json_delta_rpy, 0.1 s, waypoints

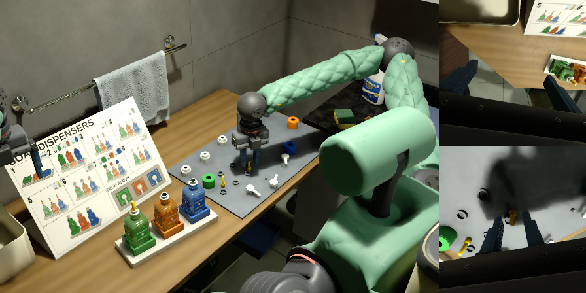R 596 -127 869, 0 0 -100, -28 -96 0, 32. L 598 557 1137, 0 0 -100, 0 -100 0, 110. Camera -268 643 1776, 64 -48 -59, -60 -80 -1

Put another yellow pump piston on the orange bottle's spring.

{"right": {"position": {"x": 0.8, "y": 0.2, "z": -1.6}, "rotation": {"roll": 0.2, "pitch": 0.2, "yaw": -0.7}}, "left": {"position": {"x": -0.6, "y": 0.1, "z": 0.4}, "rotation": {"roll": 0.1, "pitch": -0.1, "yaw": 0.0}}}
